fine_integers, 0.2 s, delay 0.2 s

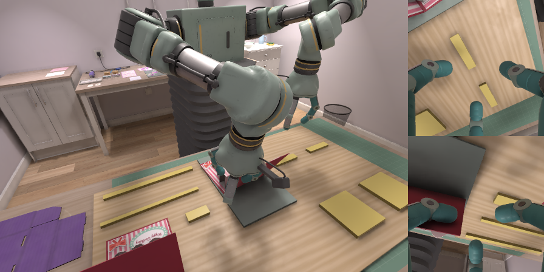R 575 -241 117, -28 0 -96, -24 -97 7, 48, tips 0 -32 133, 28 16 133, -28 16 133. L 477 40 160, -12 0 -99, -99 -2 12, 64, tips 0 40 146, 35 -20 147, -35 -20 147. Base. Camera 857 -431 459, -77 36 -53, 45 89 -6
57542,-24093,11669,30517,-3805,-4277,4773,0,-3163,13255,2782,1579,13268,-2777,1586,13273,47748,4011,16012,21826,-21433,-1340,6378,0,3964,14649,3481,-1976,14686,-3483,-1969,14705,0,0,0

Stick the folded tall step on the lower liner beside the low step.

57265,-23625,11820,30056,-5568,-4176,4732,0,-3126,13242,2812,1622,13261,-2723,1551,13261,47748,3921,15987,21827,-21433,-1346,6356,0,3973,14646,3468,-1955,14686,-3462,-1944,14702,-1,7,-5
